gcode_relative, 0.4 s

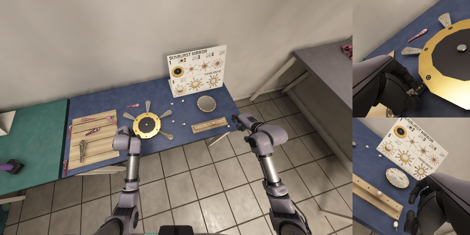R 470 -351 134, 13 3 -99, 96 25 14, 4, tips 15 33 108, 22 60 110, 5 43 74, -11 40 66, -27 38 60. L 437 314 11, -1 2 -100, -87 -49 0, 17, tips 16 -30 124, 22 -61 125, 5 -63 125, -12 -43 56, -28 -40 50. Base. Head 0 66. Camera 220 0 786, 41 0 -91, 0 -100 0

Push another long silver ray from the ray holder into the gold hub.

T1 G91 G1 X0.0 Y0.0 Z0.0 A0.0 B0.0 C0.0 S3.6
T2 G91 G1 X1.2 Y-1.7 Z-0.3 A0.0 B0.0 C0.0 S2.6
